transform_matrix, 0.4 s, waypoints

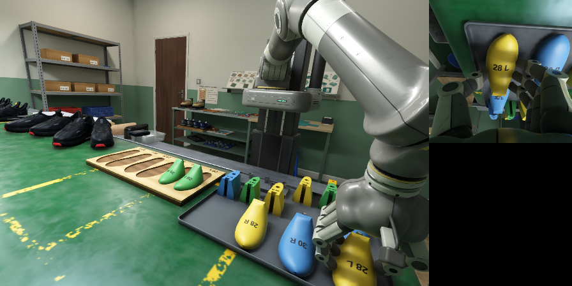R 556 402 41, -31 -3 -95, 9 -100 0, 49, tips 0 -38 175, 30 38 177, 0 35 178, -30 29 178. Base. Camera 966 358 317, -78 -57 -26, -60 80 7
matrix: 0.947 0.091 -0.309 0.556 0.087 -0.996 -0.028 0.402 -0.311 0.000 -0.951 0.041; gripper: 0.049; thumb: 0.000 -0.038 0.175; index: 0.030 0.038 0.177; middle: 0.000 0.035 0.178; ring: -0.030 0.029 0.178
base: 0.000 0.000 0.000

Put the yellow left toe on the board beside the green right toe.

matrix: 0.947 0.091 -0.309 0.557 0.086 -0.996 -0.028 0.402 -0.311 0.000 -0.951 0.059; gripper: 0.034; thumb: 0.000 -0.010 0.167; index: 0.030 0.023 0.174; middle: 0.000 0.019 0.174; ring: -0.030 0.014 0.173
